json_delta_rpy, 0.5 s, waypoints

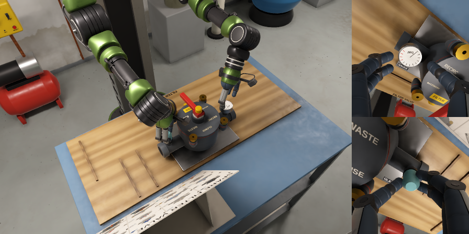R 585 -127 135, 0 0 -100, 63 -78 0, 19, tips 0 -19 145, 12 17 146, -12 17 146. L 586 128 163, 0 0 -100, 47 -88 0, 56, tips 0 37 146, 12 -36 147, -12 -36 146. Base. Camera 1060 -338 903, -54 28 -79, 52 86 -5

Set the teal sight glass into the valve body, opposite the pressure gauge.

{"right": {"position": {"x": 0.4, "y": -0.3, "z": 0.4}, "rotation": {"roll": -0.5, "pitch": 0.0, "yaw": -28.2}, "grip": 0.03, "thumb": {"thumb_x": 0.0, "thumb_y": 10.8, "thumb_z": -3.5}, "index": {"index_x": 0.0, "index_y": -10.5, "index_z": -3.8}, "middle": {"middle_x": 0.0, "middle_y": -8.0, "middle_z": -2.5}}, "left": {"position": {"x": -0.1, "y": -0.7, "z": 0.1}, "rotation": {"roll": 0.1, "pitch": 0.1, "yaw": 0.2}, "thumb": {"thumb_x": 0.0, "thumb_y": -0.1, "thumb_z": 0.1}, "index": {"index_x": 0.0, "index_y": -0.6, "index_z": 0.1}, "middle": {"middle_x": 0.0, "middle_y": 0.1, "middle_z": 0.0}}, "base": {"forward": -0.1, "left": 0.1, "turn_left": 0.0}}
